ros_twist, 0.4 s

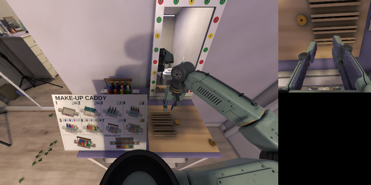R 574 -175 105, 0 0 -100, 5 100 1, 33. Base. Camera 238 0 554, 72 0 -70, 1 -100 0

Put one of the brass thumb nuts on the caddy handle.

twist: {linear: {x: -0.092, y: -0.123, z: -0.074}, angular: {x: -0.01, y: 0.01, z: 0.61}}
gripper: {position: 0.033}
cmd_vel: {linear: {x: 0.000, y: 0.000}, angular: {z: 0.000}}
